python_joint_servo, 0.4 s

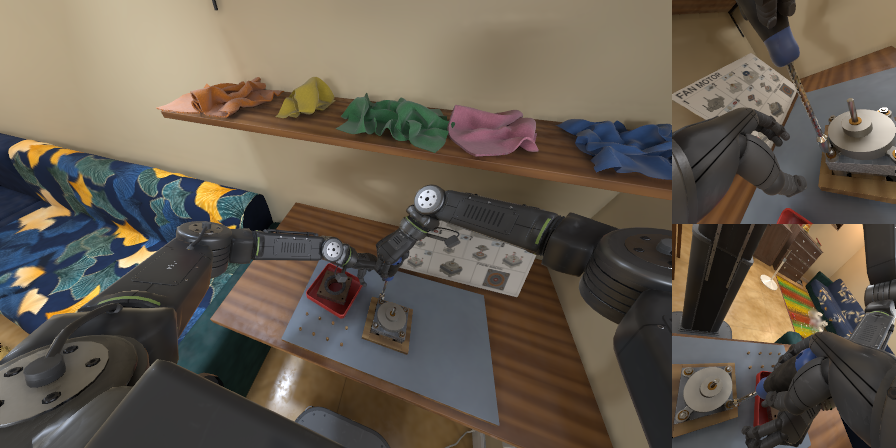R joints 89 16 -109 72 134 -71 -95, 477 4 259, 0 0 -100, -74 67 0, 23, tips 13 18 104, 20 54 105, 5 54 105, -8 36 47, -18 35 43. L joints 60 35 -95 81 110 -19 -32, 517 37 127, -8 -32 -94, -58 78 -22, 49, tips 13 -8 104, 20 -70 106, 5 -70 105, -8 -34 55, -18 -33 50. Torso joints 840. Base. Camera 132 28 752, 66 23 -71, 33 -94 0
right.servo_j([1.553, 0.272, -1.894, 1.257, 2.336, -1.232, -1.660])
right.gripper.move(0.023)
right.move_thumb(0.013, 0.018, 0.104)
right.move_index(0.020, 0.054, 0.105)
right.move_middle(0.005, 0.054, 0.105)
right.move_ring(-0.008, 0.036, 0.047)
right.move_little(-0.018, 0.035, 0.043)
left.servo_j([1.048, 0.614, -1.663, 1.415, 1.912, -0.331, -0.566])
left.gripper.move(0.049)
left.move_thumb(0.013, -0.008, 0.104)
left.move_index(0.020, -0.070, 0.106)
left.move_middle(0.005, -0.070, 0.105)
left.move_ring(-0.008, -0.034, 0.055)
left.move_little(-0.018, -0.033, 0.050)
torso.move(0.840)
base.move(0.000, 0.000, 0.000)

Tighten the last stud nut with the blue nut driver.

right.servo_j([1.551, 0.271, -1.896, 1.258, 2.332, -1.231, -1.659])
right.gripper.move(0.009)
right.move_thumb(0.014, 0.032, 0.101)
right.move_index(0.019, 0.046, 0.103)
right.move_middle(0.005, 0.047, 0.102)
right.move_ring(-0.008, 0.035, 0.048)
left.gripper.move(0.050)
left.move_thumb(0.013, -0.009, 0.105)
